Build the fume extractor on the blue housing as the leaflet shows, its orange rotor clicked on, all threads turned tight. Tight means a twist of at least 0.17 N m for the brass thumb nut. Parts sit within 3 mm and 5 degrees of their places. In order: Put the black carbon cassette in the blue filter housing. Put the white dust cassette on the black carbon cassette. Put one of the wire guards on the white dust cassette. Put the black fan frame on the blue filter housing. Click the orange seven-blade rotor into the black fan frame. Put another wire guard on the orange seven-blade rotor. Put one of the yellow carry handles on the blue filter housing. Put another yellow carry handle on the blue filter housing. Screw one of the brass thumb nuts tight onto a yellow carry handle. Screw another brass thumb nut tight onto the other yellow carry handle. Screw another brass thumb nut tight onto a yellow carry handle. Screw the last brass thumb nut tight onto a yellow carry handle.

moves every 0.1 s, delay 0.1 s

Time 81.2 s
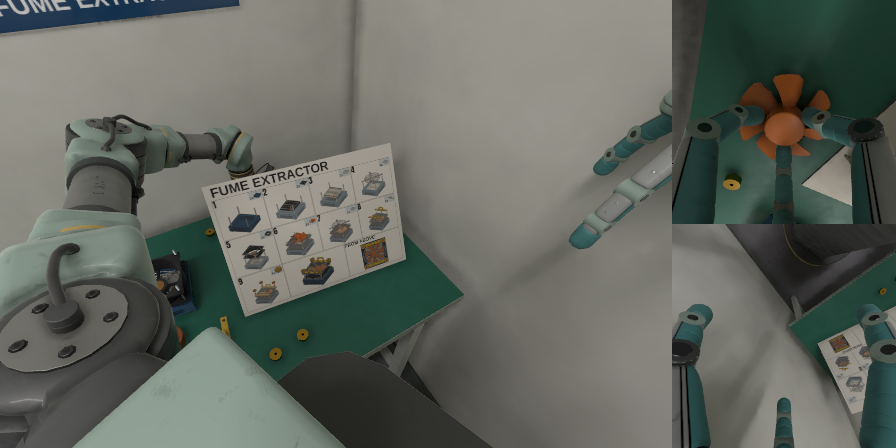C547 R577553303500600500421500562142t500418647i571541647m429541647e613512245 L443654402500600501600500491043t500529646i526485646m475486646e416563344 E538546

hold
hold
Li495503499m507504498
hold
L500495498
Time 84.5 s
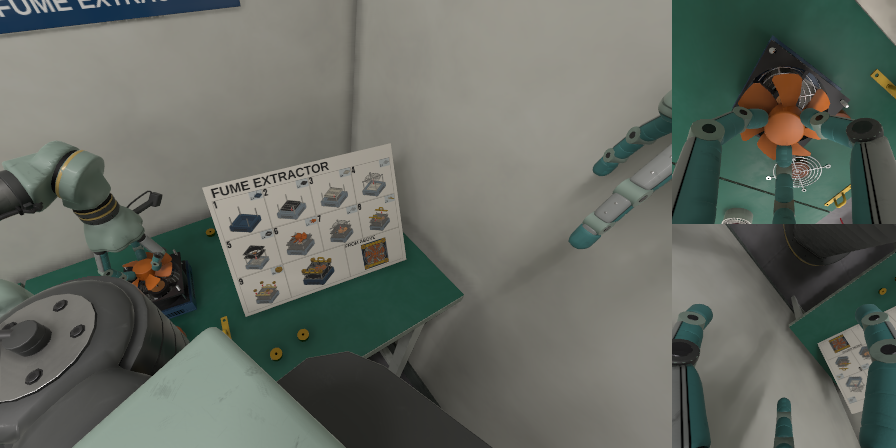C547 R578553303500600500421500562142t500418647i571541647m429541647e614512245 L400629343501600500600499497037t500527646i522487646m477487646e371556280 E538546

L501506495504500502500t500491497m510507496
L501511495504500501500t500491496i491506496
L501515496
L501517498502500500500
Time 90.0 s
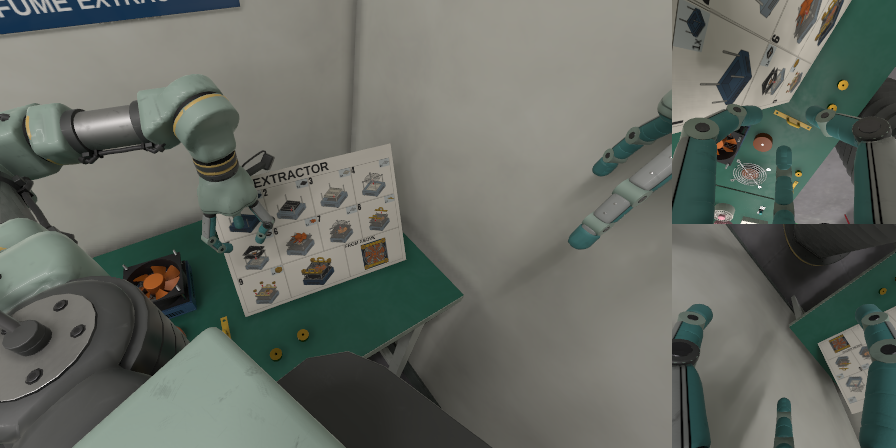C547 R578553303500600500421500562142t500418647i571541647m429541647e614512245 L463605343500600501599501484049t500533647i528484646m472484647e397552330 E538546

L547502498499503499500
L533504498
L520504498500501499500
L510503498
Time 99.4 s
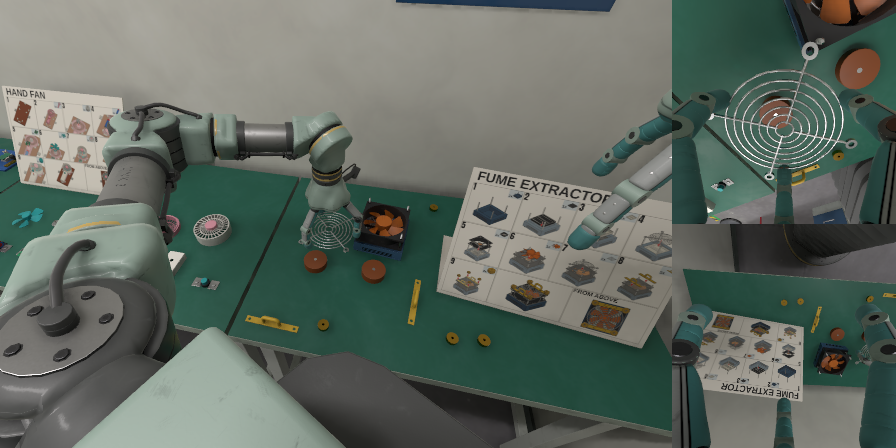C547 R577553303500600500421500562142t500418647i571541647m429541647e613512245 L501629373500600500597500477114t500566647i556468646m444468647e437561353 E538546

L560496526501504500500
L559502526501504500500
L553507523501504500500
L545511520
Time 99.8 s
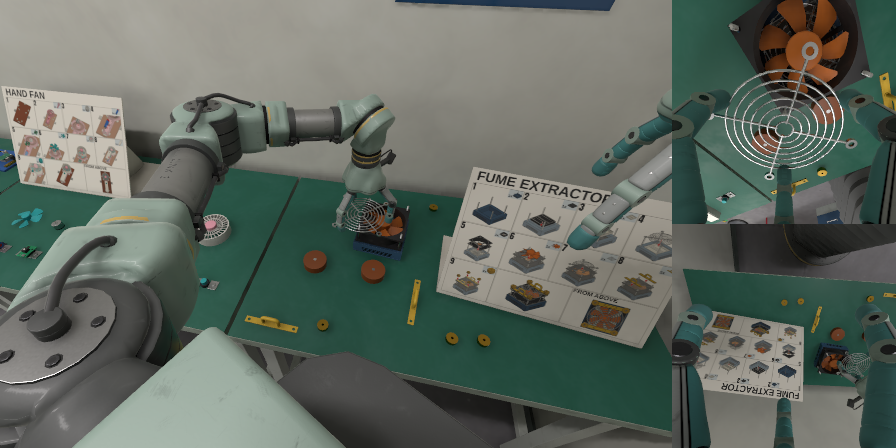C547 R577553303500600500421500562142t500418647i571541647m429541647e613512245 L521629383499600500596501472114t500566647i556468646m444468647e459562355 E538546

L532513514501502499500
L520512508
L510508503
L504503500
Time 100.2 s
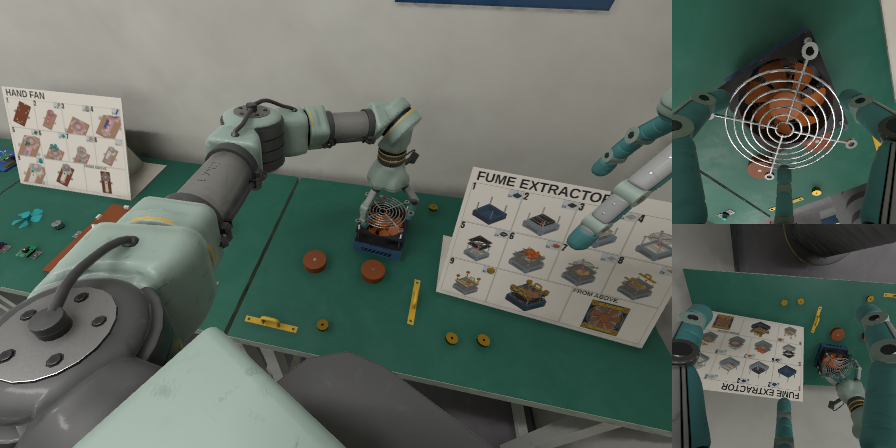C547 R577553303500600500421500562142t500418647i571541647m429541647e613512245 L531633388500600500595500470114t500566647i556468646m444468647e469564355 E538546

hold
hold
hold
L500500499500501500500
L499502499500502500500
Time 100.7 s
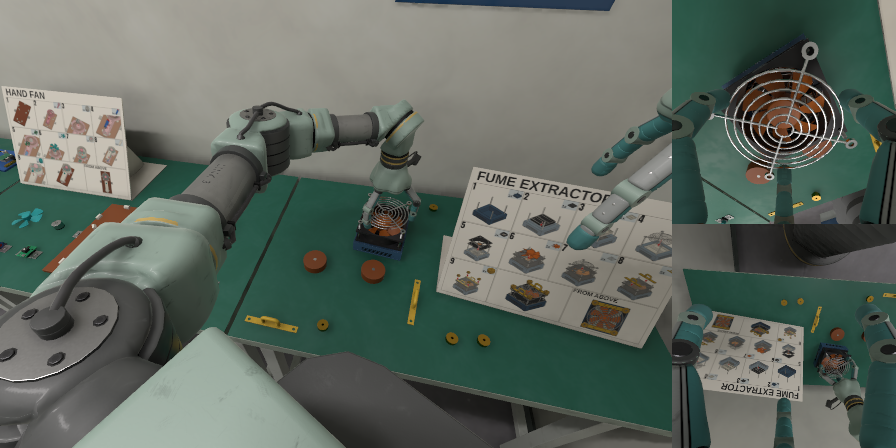C547 R577553303500600500421500562142t500418647i571541647m429541647e613512245 L532634388500600500595500470114t500566647i556468646m444468647e470565355 E538546

L499503499
L499503498
L500503498
L500503498
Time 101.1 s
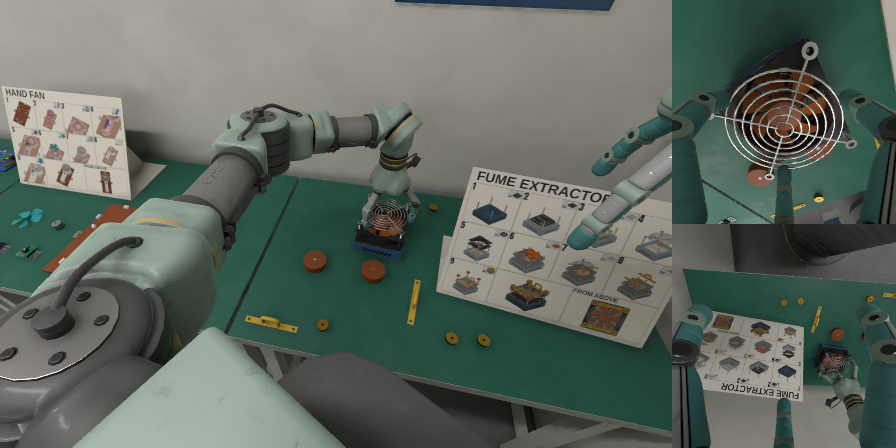C547 R577553303500600500421500562142t500418647i571541647m429541647e613512245 L532636388500600500595500468114t500566647i556468646m444468647e470566355 E538546

L500503499
L500503499
L500503499
L500503498
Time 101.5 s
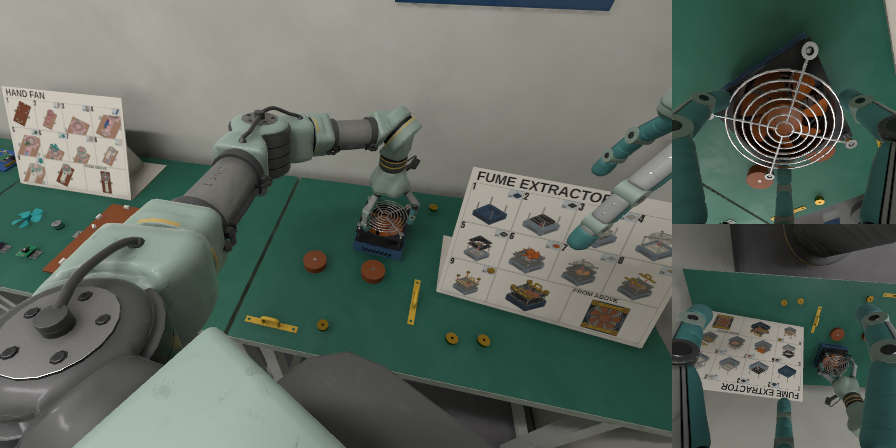C547 R577553303500600500421500562142t500418647i571541647m429541647e613512245 L532637388500600500595500468114t500566647i556468646m444468647e470567354 E538546

L500502498
hold
hold
hold
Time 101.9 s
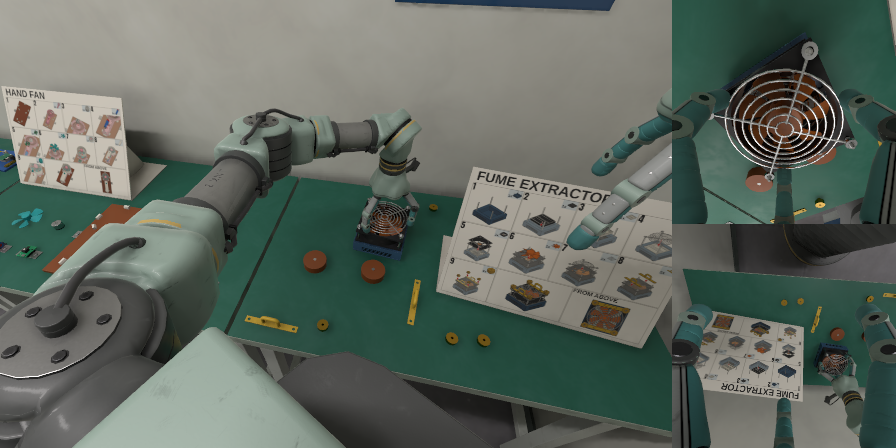C547 R577553303500600500421500562142t500418647i571541647m429541647e613512245 L532638388500600500595500468114t500566647i556468646m444468647e470567354 E538546

L500497498i497502501m503501501
L500496498t500499500i499501500m501500500
Lt500501500i501500500m499500500
L499496498t500503500i502499500m498499500
L499494498t500504500i503498500m497499500
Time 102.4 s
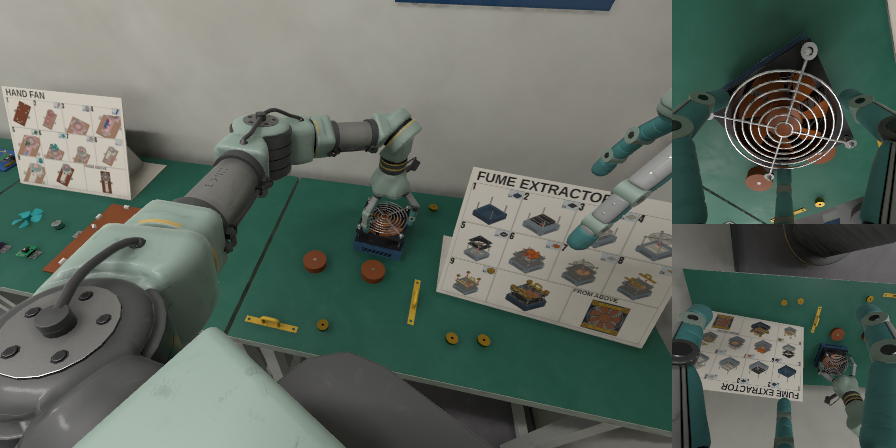C547 R577553303500600500421500562142t500418647i571541647m429541647e613512245 L532638388500600500595500468116t500567646i557467646m443468647e470567354 E538546

L499490499t500505500i504498500m496498500
L500486499t500505500i505497500m494496500
L500483499
L500487498m497498500
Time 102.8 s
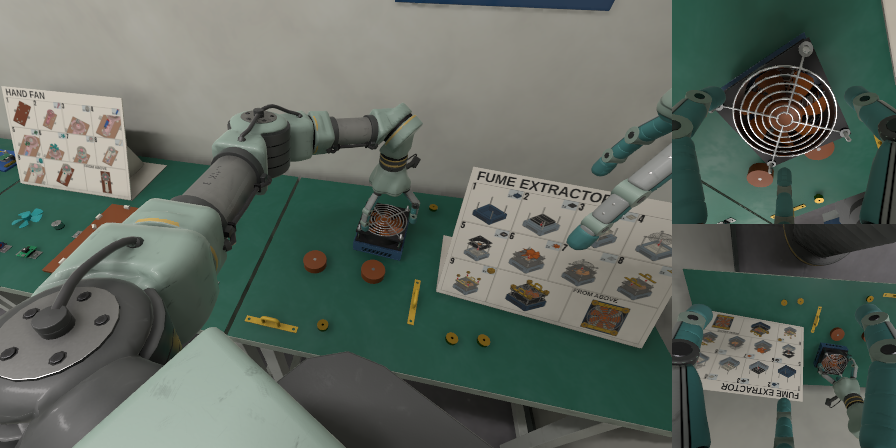C547 R577553303500600500421500562142t500418647i571541647m429541647e613512245 L532634388500600500595500468129t500573646i562464647m437464647e470565355 E538546

L500492498i501499500
hold
hold
hold
L497494496500502500500t500495500i496502500m503502500
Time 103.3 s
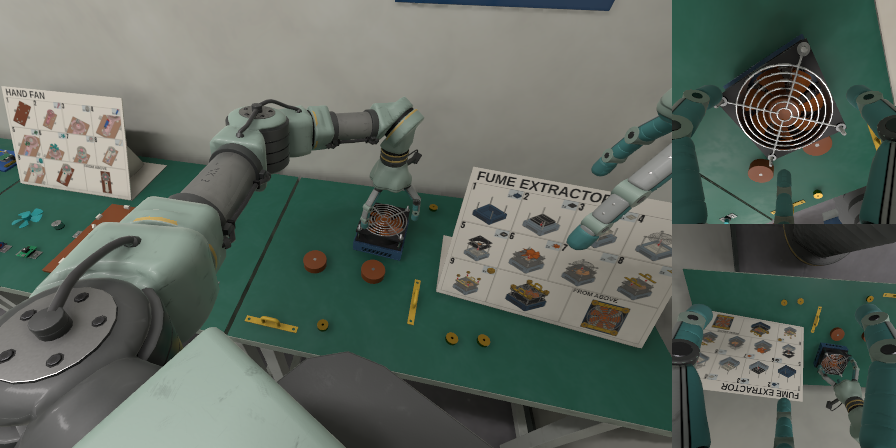C547 R577553303500600500421500562142t500418647i571541647m429541647e613512245 L532633388500600500595500468130t500573646i563464647m437464647e470564355 E538546

L493490493500504500500t500487500i489506500m510506500
L485488486500509500500
L477489478500514500500t500491500i490506500m510505500
L468492469500520500500t500496500i490506500m510505500
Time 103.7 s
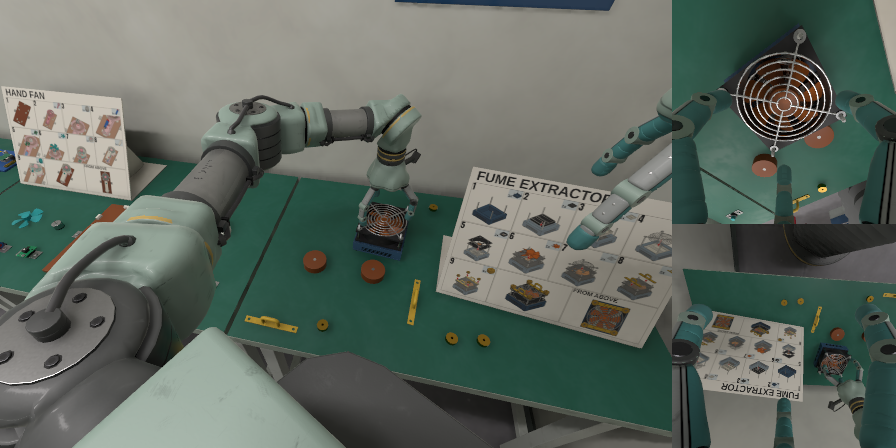C547 R577553303500600500421500562142t500418647i571541647m429541647e613512245 L528630385500600500592500460107t500561647i553469647m446469647e463562355 E538546

L460495463500524500500t500497500i490506500m510505500
L455498458500527500500t500495500i490506500m510506500
L453501456500529501500t500493500i490506500m510506500
L453503455499530501500t500491500i490506500m510506500
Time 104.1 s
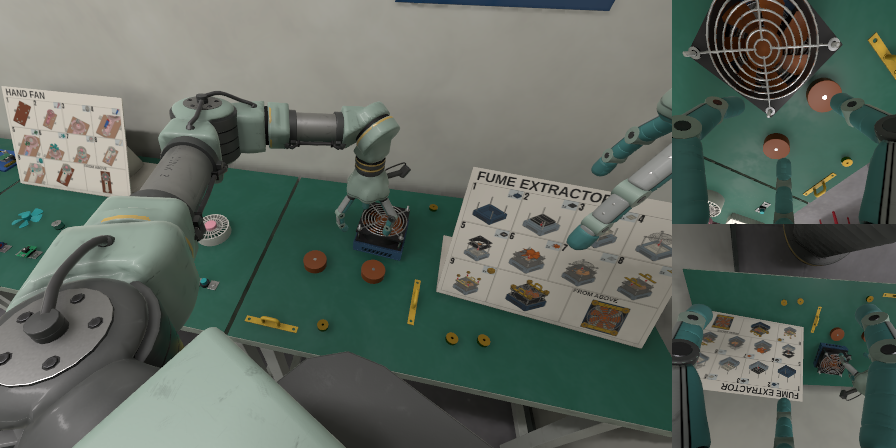C547 R577553303500600500421500562142t500418647i571541647m429541647e613512245 L514629372500600501575500434086t500556647i542476647m458475647e446560354 E538546

L453504454499530501500t500491500i490506500m510506500
L453505454499530500500t500492500i490506500m510506500
L452506455499530500500t500489500i489506500m511506500
L452507455499530500500t500488500i489506500m511506500
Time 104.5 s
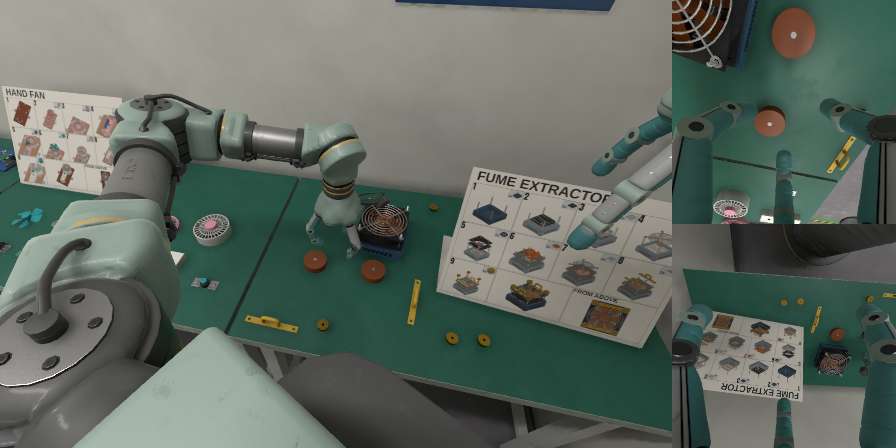C547 R577553303500600500421500562142t500418647i571541647m429541647e613512245 L498632357500600501548500412061t500545647i530483647m469482647e429559350 E538546

L453508455500530500500t500488500i490505500m511506500
L453509455500530501500t500488500i495503500m505503500
L453510455500529501500t500488500i496502500m504503500
L454511457499528501500t500499500i497502499m503502499
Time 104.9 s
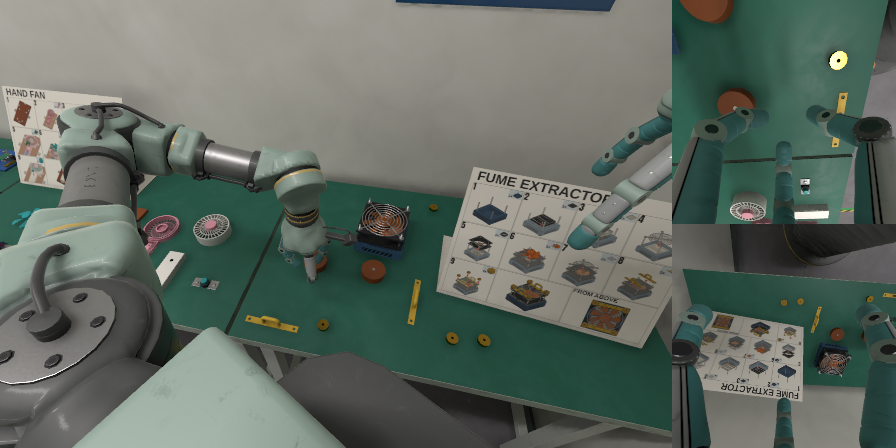C547 R577553303500600500421500562142t500418647i571541647m429541647e613512245 L482635342500600501514501401038t500530647i521487647m478487647e414559343 E538546

L456512459499527500500t500498499i494503498m506504498
L462513463499524500500t500498500i499500500m501500500
L468513469500521500500t500494499i497502499m504502499
L478512477500515500500m502501499
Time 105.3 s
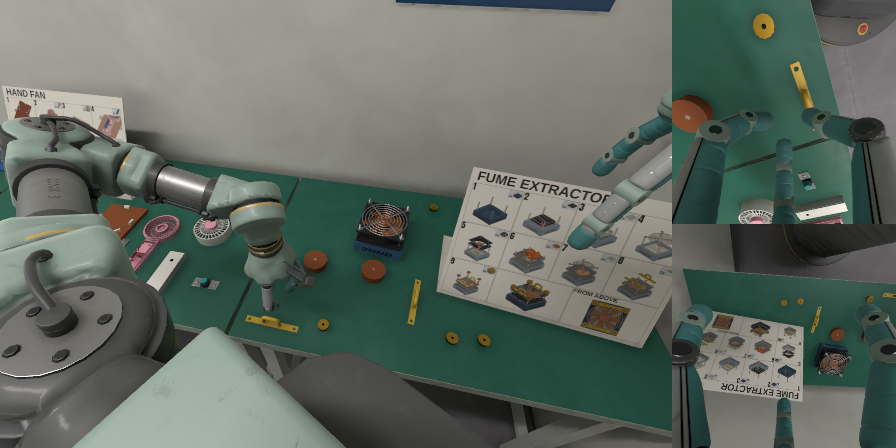C547 R577553303500600500421500562142t500418647i571541647m429541647e614512245 L468640330500600500485500401030t500526646i518489646m481489646e402559334 E538546

L486511485500509500500t500499500i502499500m499499500
L493507492500505500500t500498499i499501499m501501499
Lt500499501i503498501m497498501
hold
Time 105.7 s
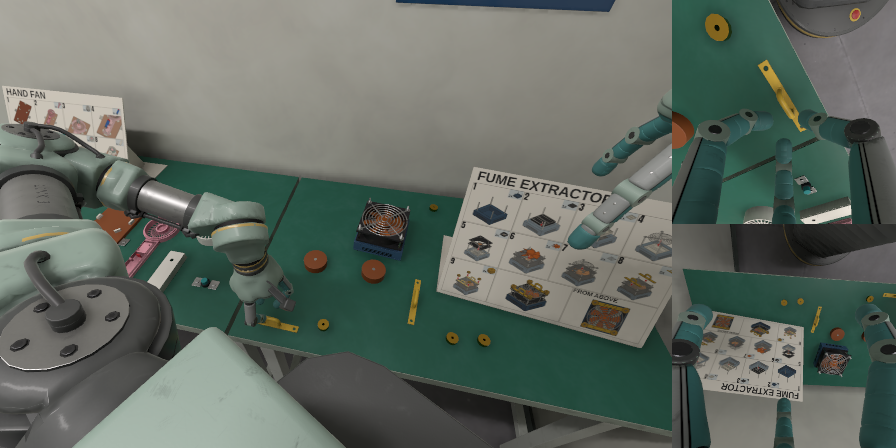C547 R577553303500600500421500562142t500418647i571541647m429541647e613512245 L464643327500600500476500403027t500524646i518490645m482490645e399559332 E538546

hold
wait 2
L501509499500499500500
L502519498
L502526498
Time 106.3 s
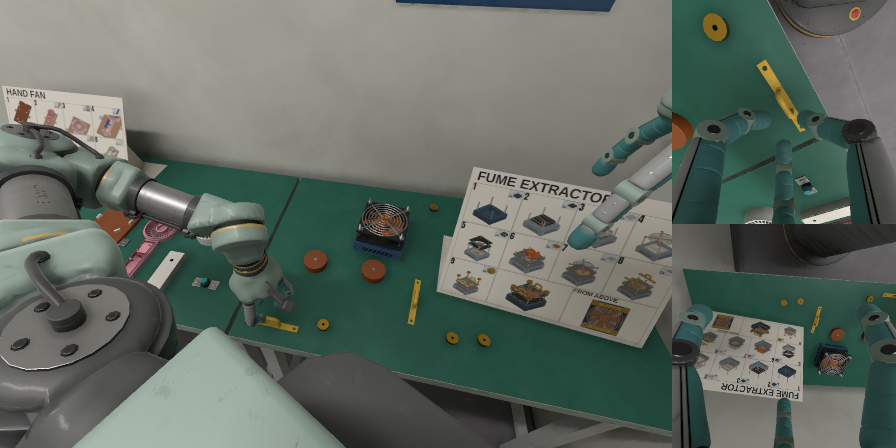C547 R577553303500600500421500562142t500418647i571541647m429541647e613512245 L465645327500600500477500403030t500524647i520488646m480488646e400560333 E538546

L501527498
L500522498
L500516498
L500508498
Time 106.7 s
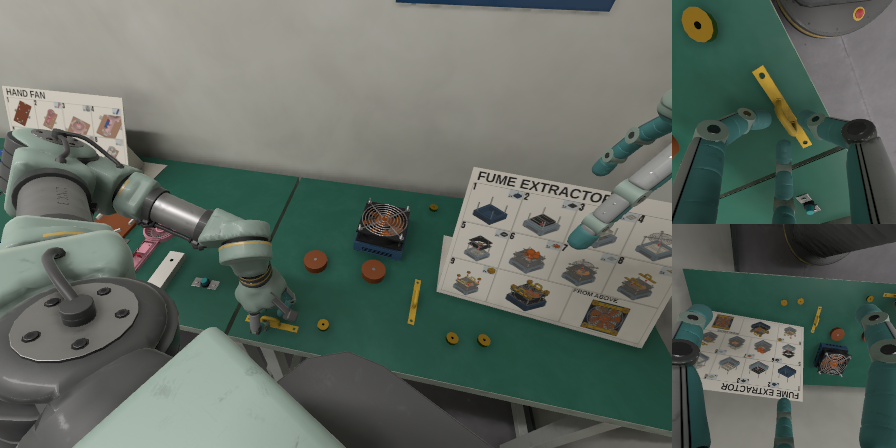C547 R577553303500600500421500562142t500418647i571541647m429541647e613512245 L465653326500600500477500403031t500524647i520488646m480488646e403563335 E538546

hold
L500500499
hold
hold
L500500499t500495500i496502500m503502500
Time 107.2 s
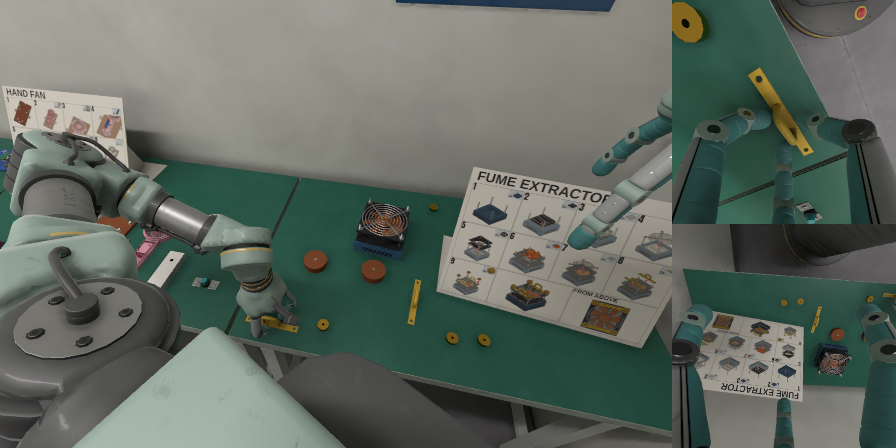C547 R577553303500600500421500562142t500418647i571541647m429541647e613512245 L465655326500600500477500403031t500524647i520488646m480488646e403564335 E538546

hold
L500500499t500495500i496502500m504502500
Lt500495500i496503500m504502500
Lt500495500i496503500m504502500
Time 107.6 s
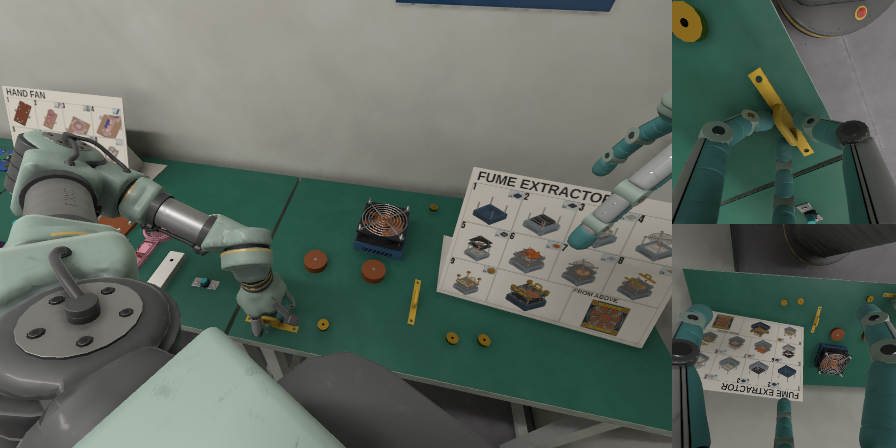C547 R577553303500600500421500562142t500418647i571541647m429541647e613512245 L465656326500600500477500403022t500518647i516490646m483490646e403564335 E538546

Lt500495500m504502500
Lt500495500i496502500m504503500
Lt500495500i496502500m504503500
L500495499t500495500i496502500m504503500
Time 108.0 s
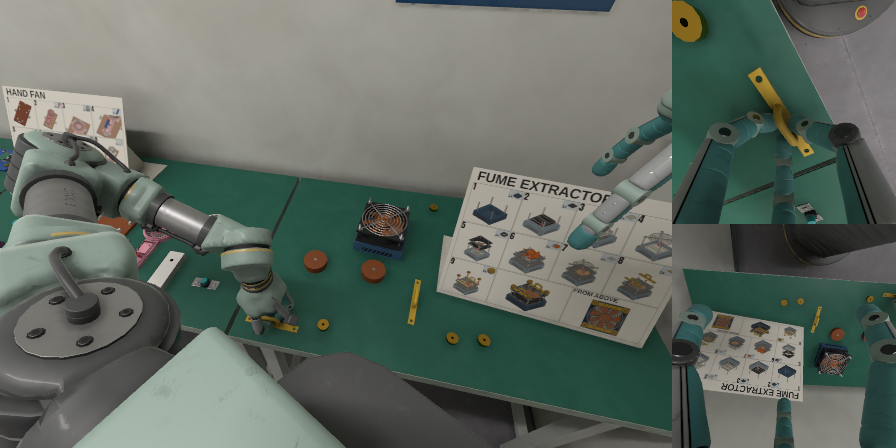C547 R577553303500600500421500562142t500418647i571541647m429541647e613512245 L465656326500600500477500403010t500512647i512493647m488493647e403564335 E538546

L500489499t500494500i496503500m504503500
L501481499t500500499i496503500m504503500
L501475499i495503500m505503500
L504472502t500501499i495503499m505503499
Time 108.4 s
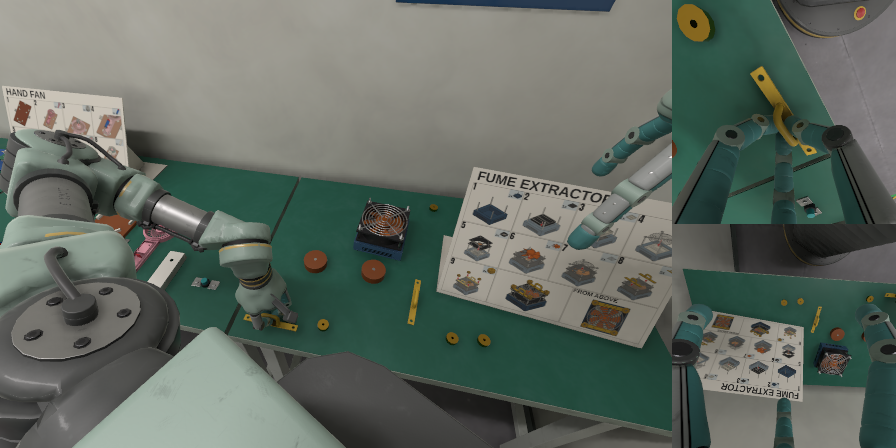C547 R577553303500600500421500562142t500418647i571541647m429541647e613512245 L465651326500600500477500403004t500510647i508495647m492495647e402562334 E538546

L510471508501500500500t500497499i498502498m502502498
L520472519502500500500t500492497i493504495m507504495
L530474530503501499500t500488495i489507492m511506492e523495518
L538477539504501499500t500488494i487507491m513507491e531494524
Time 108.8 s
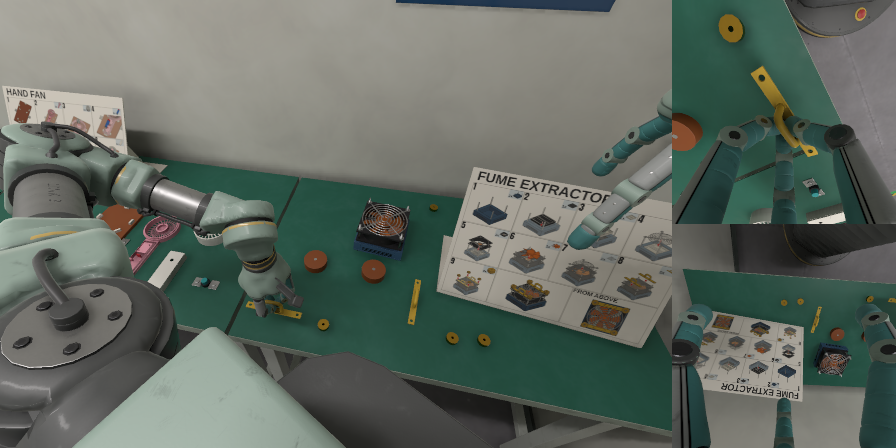C547 R577553303500600500421500562142t500418647i571541647m429541647e614512245 L470642332501600502477502403000t500508646i506496646m494496646e404560336 E538546

L543480544504501499500
L545481546505502499500m512507492
L546483546505502499500
L547484547505502499500
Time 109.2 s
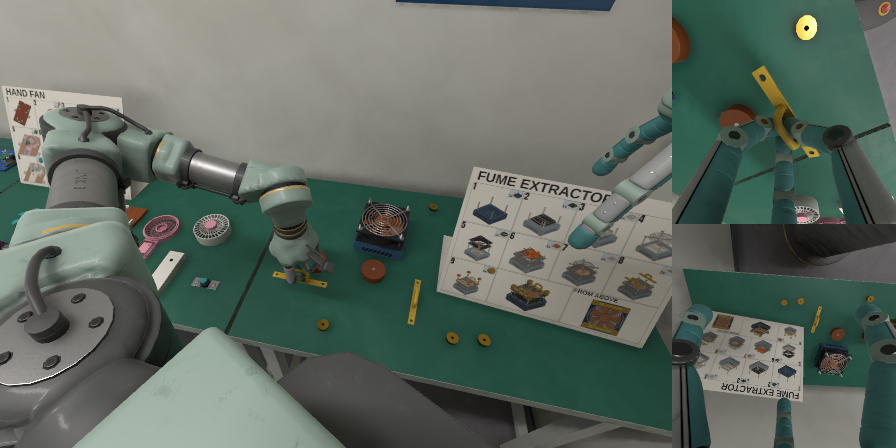C547 R577553303500600500421500562142t500418647i571541647m429541647e613512245 L485636348502600506475507403000t500507646i506497645m494497645e416558344 E538546

L547485547505501499500
L547486547505501498500
L547487547505502498500
L547488548505502498500
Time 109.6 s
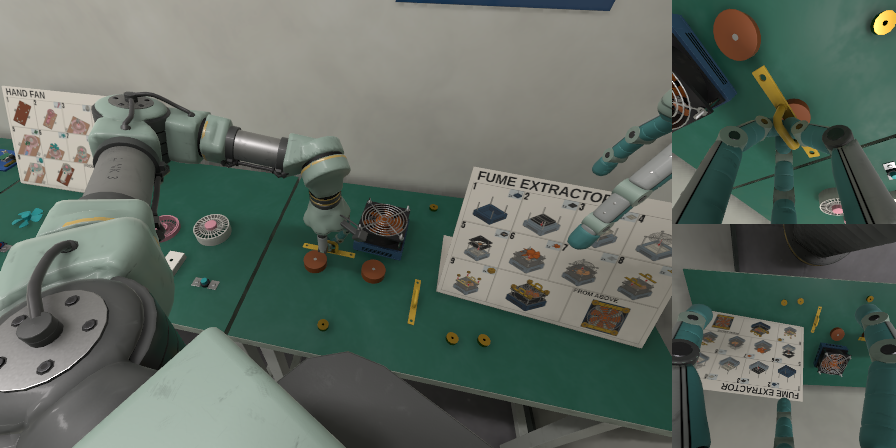C547 R577553303500600500421500562142t500418647i571541647m429541647e613512245 L501632364504599511474512404000t500507646i506497645m494497645e430557351 E538546

L547489548505502499500
L547489548505501499500
L547490547505501499500
L547492547506501498500
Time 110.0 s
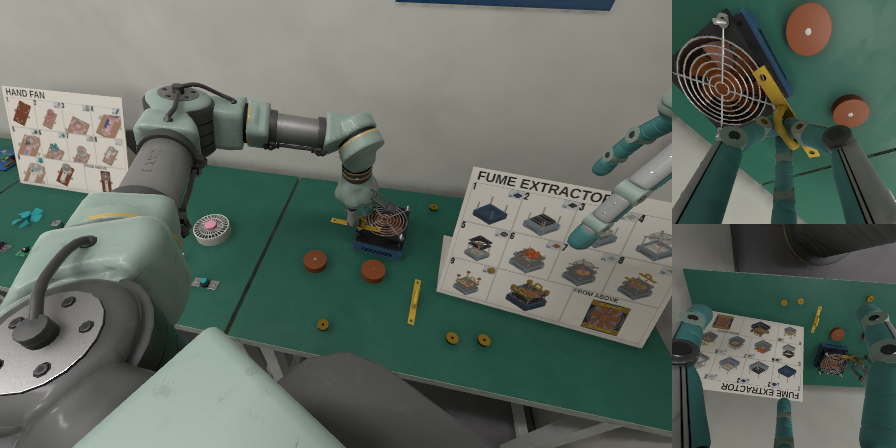C547 R577553303500600500421500562142t500418647i571541647m429541647e613512245 L517629381505599516472517405000t500507646i506497645m494497645e447556355 E538546

L546494546506502498500
L542496543
L537499537504502499500
L528502527503501499500
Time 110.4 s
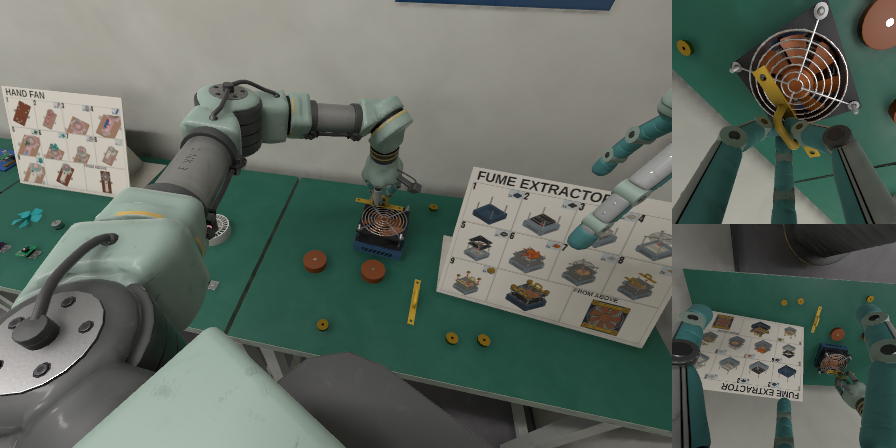C547 R577553303500600500421500562142t500418647i571541647m429541647e613512245 L530628395507598520471521407000t500507646i506497645m494497645e460556356 E538546

L518504518503501499500
L509503509
hold
L501499500501500500500
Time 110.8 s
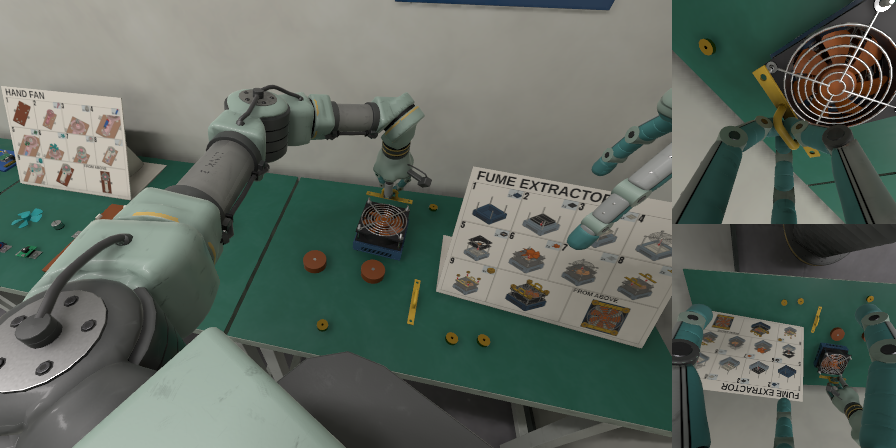C547 R577553303500600500421500562142t500418647i571541647m429541647e613512245 L536629402508597523470524408000t500507646i506497645m494497645e470558355 E538546

L500499498
hold
hold
L499502498503501498500
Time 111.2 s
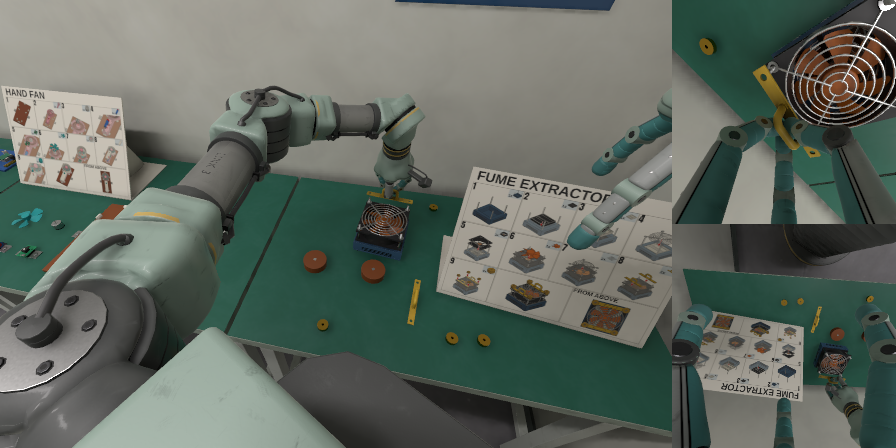C547 R577553303500600500421500562142t500418647i571541647m429541647e613512245 L536630402507597523470524408000t500507646i506497645m494497645e470558355 E538546

L499506497505501497500
L498507497504501497500
L499506498503501498500
L500504498
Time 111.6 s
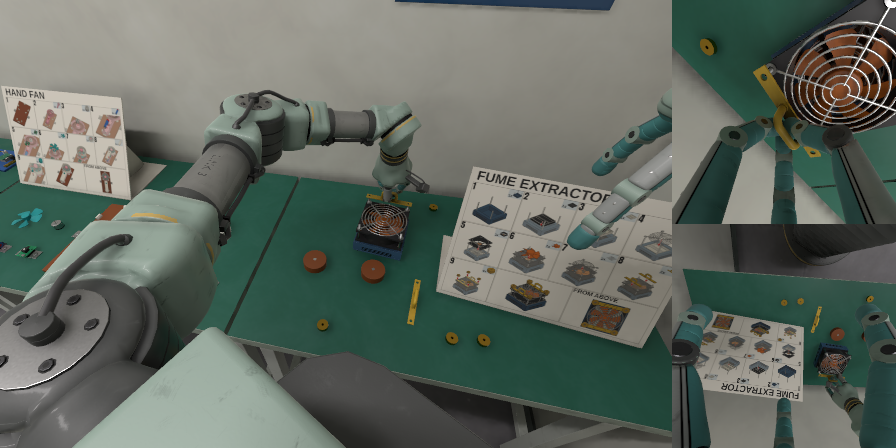C547 R577553303500600500421500562142t500418647i571541647m429541647e613512245 L536632402511596527470529409000t500507646i506497645m494497645e467560355 E538546

L500504498
L500504498
L500504498
L500504498
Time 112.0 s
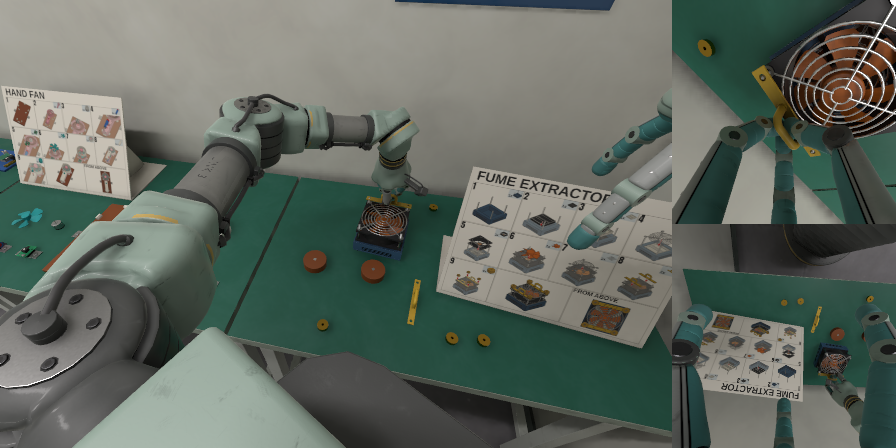C547 R577553303500600500421500562142t500418647i571541647m429541647e613512245 L536634402511596528470530409000t500507646i506497645m494497645e467561355 E538546

L500504498
L500504499
L500504499
hold
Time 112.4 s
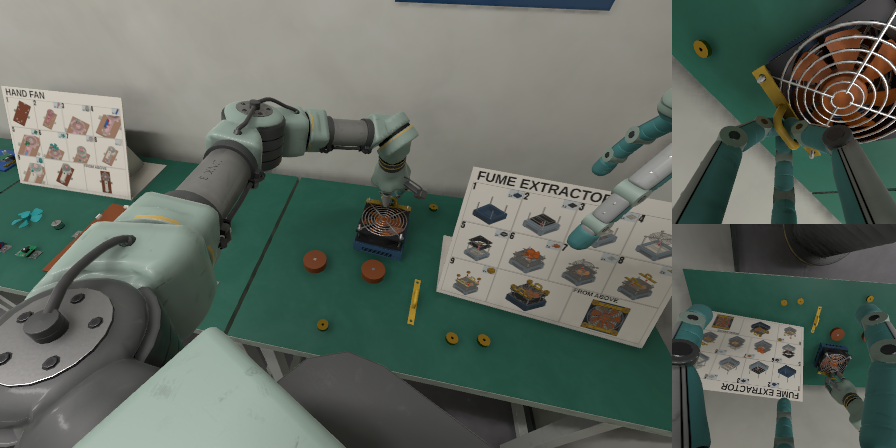C547 R577553303500600500421500562142t500418647i571541647m429541647e613512245 L536636402511595528470530409000t500507646i506497645m494497645e468562355 E538546

hold
hold
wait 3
L499498497
hold
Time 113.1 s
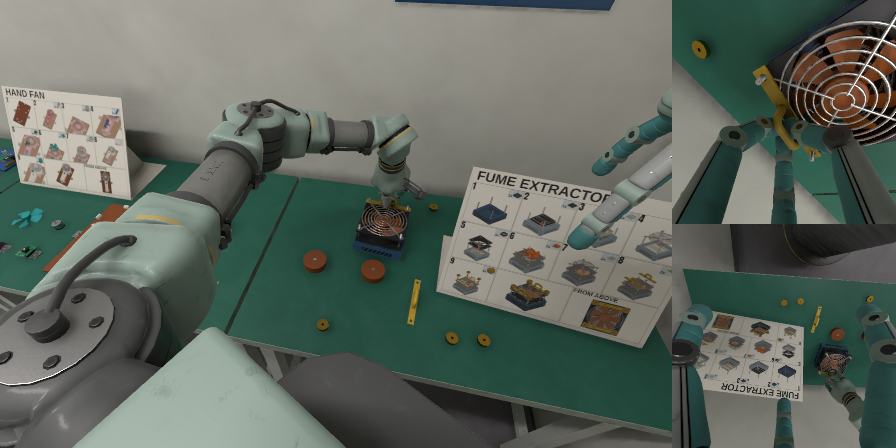C547 R577553303500600500421500562142t500418647i571541647m429541647e613512245 L536637402511596528469530409000t500507646i506497645m494497645e468563355 E538546

hold
hold
L500497498t500491495i488507493
Lt500497497i494503495m506503495
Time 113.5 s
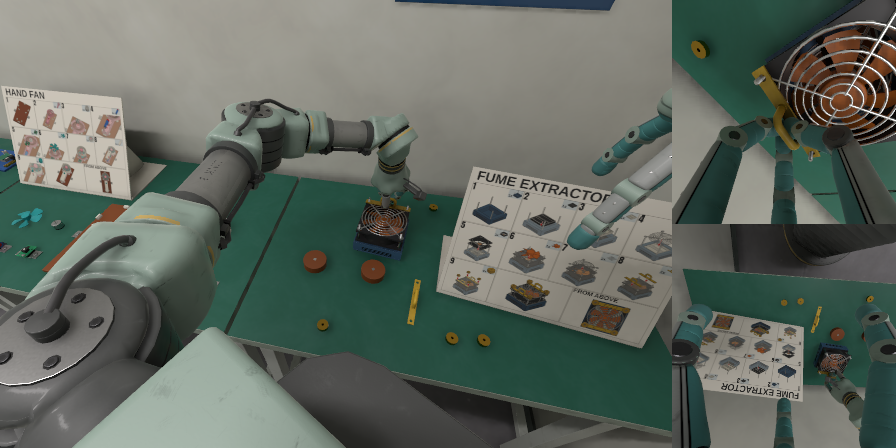C547 R577553303500600500421500562142t500418647i571541647m429541647e613512245 L536636401511596528470530409000t500507646i506497645m494497645e467563355 E538546

L500496498t500508500i506497500m494497500
L500496499t500515501i514492501m487492501
L500492499t500515502i514492502m486492502
L500488498t500510501
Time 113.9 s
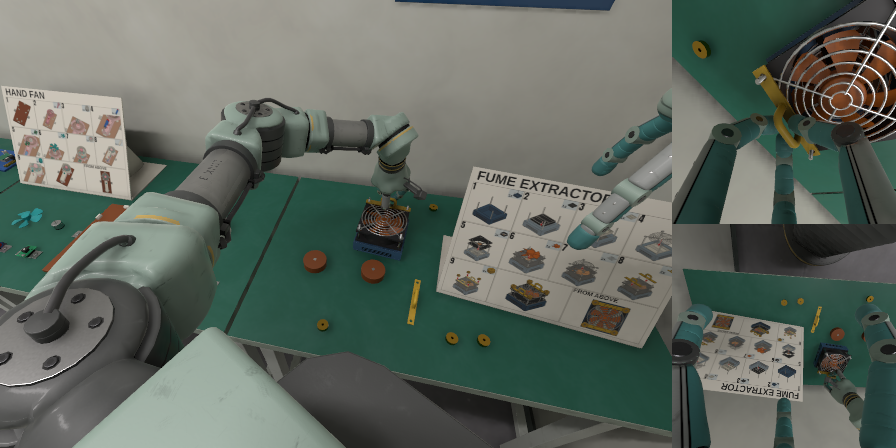C547 R577553303500600500421500562142t500418647i571541647m429541647e613512245 L536636402511596528470530409020t500520647i515491646m485491646e467562355 E538546

L500480498
L500474496499498499500
L502475487497491498500
L503480474495482497500
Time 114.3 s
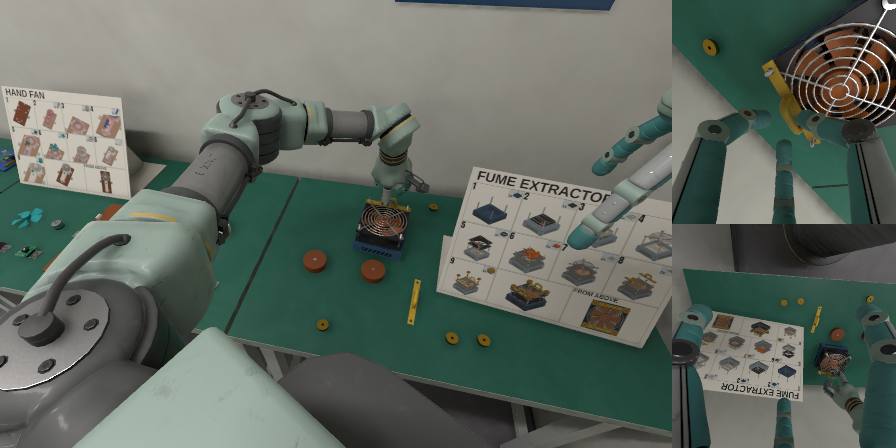C547 R577553303500600500421500562142t500418647i571541647m429541647e613512245 L536629400511596527473529408031t500523647i520488647m480488647e466558356 E538546

L506489458492471495500
L508496446490463494500
L510503437488456494500
L511508433488452495500
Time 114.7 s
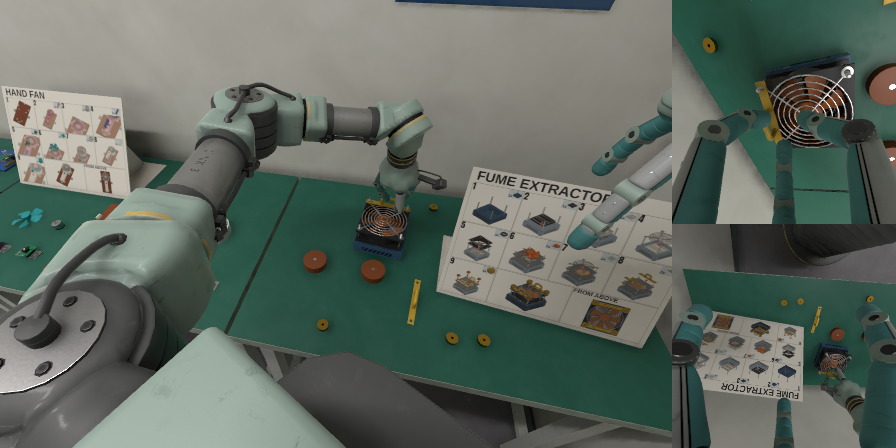C547 R577553303500600500421500562142t500418647i571541647m429541647e613512245 L539627385508598520511519403031t500523647i520488647m479488647e466558356 E538546

L511513431488450496500
L511516430488449497500
L511518430489449497500
L510520432490450499500e519535492
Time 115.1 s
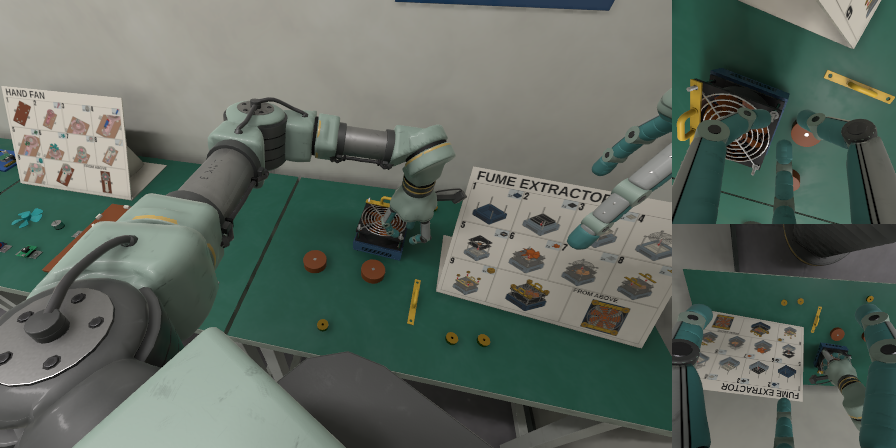C547 R577553303500600500421500562142t500418647i571541647m429541647e613512245 L542632361503599510564505424031t500523647i520488647m479488647e470564355 E538546

L509521439491454500500e519535491
L508522448492461501500
L506520462495472501500
L503517475497482501500
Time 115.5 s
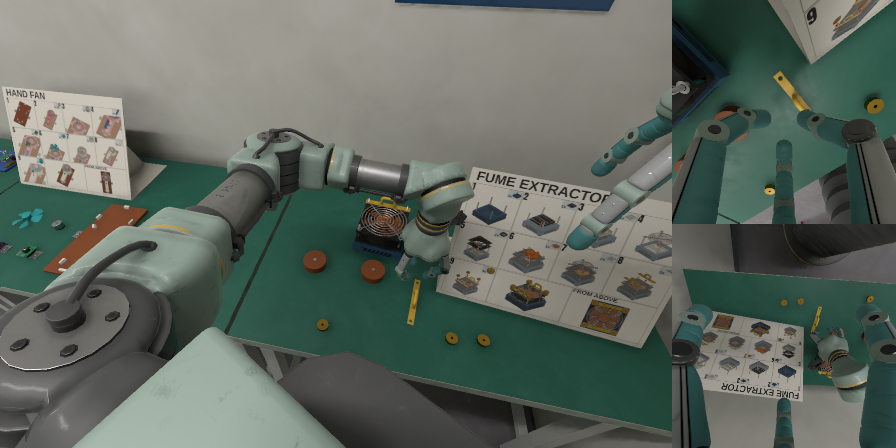C547 R577553303500600500421500562142t500418647i571541647m429541647e613512245 L545640343500600502592500461031t500523647i520488647m479488647e475575352 E538546

L501510487498491500500
L500504494499496500500
hold
L500499499
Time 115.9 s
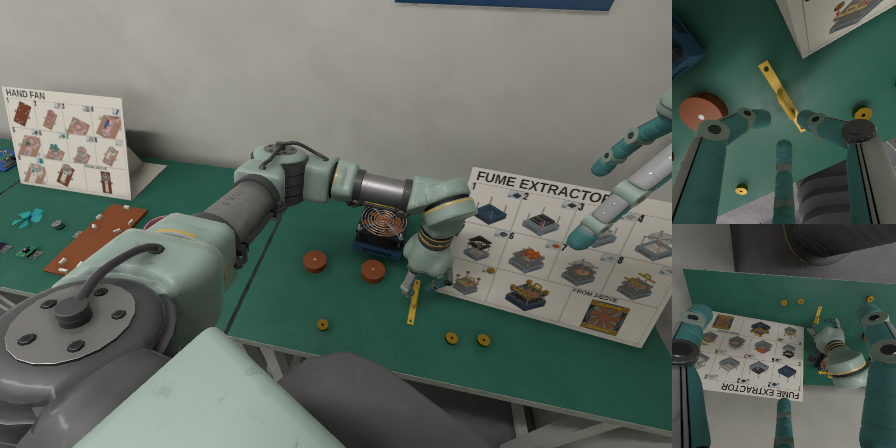C547 R577553303500600500421500562142t500418647i571541647m429541647e613512245 L545643340500600500595500469031t500523647i520488647m479488647e476578351 E538546

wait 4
L500499500
hold
hold
hold
L499508498
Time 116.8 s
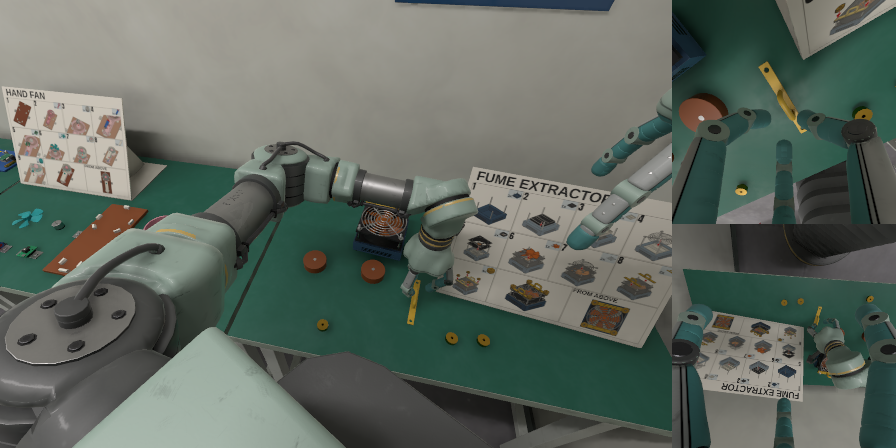C547 R577553303500600500421500562142t500418647i571541647m429541647e613512245 L546643340500600500595500469031t500523647i520488647m479488647e476578351 E538546

L499518498
L499526498
L500527498
L500523499
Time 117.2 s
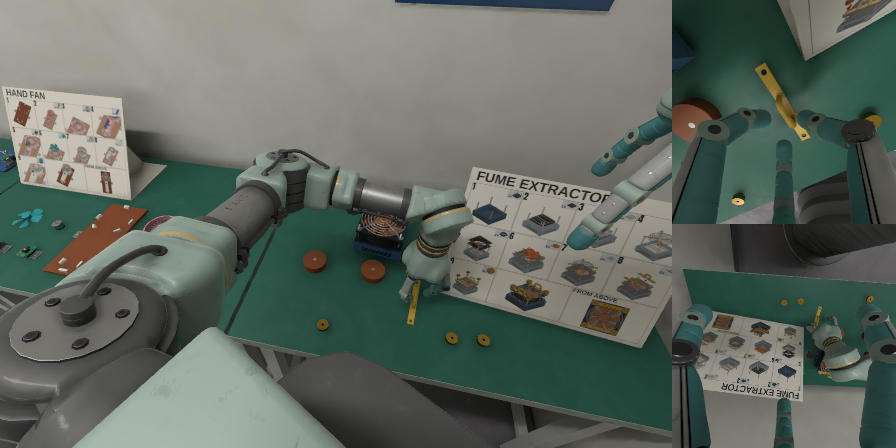C547 R577553303500600500421500562142t500418647i571541647m429541647e613512245 L546651340500600500595500469031t500523647i520488647m479488647e477582350 E538546

L500516499
L499509499
hold
hold
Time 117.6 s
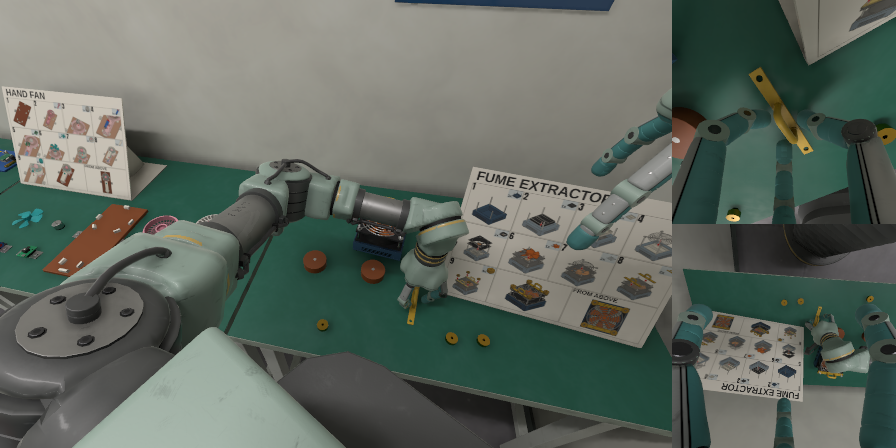C547 R577553303500600500421500562142t500418647i571541647m429541647e613512245 L546655340500600500595500469031t500523647i520488647m479488647e477585349 E538546

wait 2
L500499499t500495500i495503500m505503500
L500500499
Lt500495500i495503500
Lt500495500i495503500m505503500
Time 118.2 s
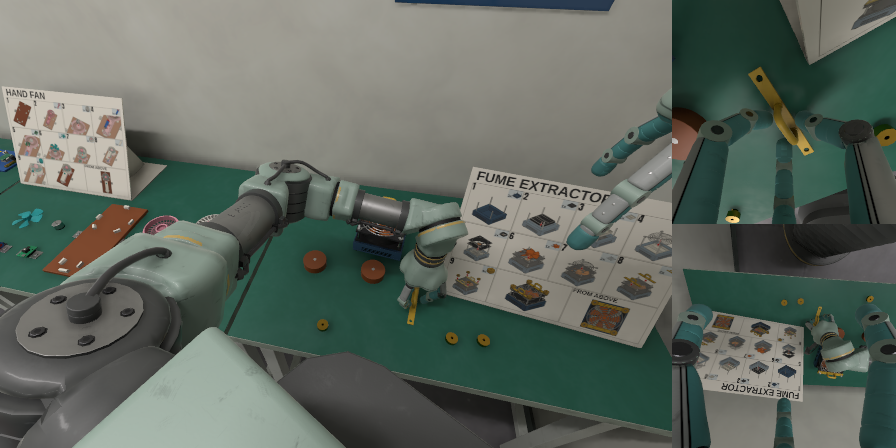C547 R577553303500600500421500562142t500418647i571541647m429541647e613512245 L546656340500600500595500469023t500519647i517490647m483490647e477585349 E538546

Lt500495500i495503500m505503500
Lt500495500i495503500m505503500
Lt500495500i494503500m505503500
Lt500495500i494503499m505503499
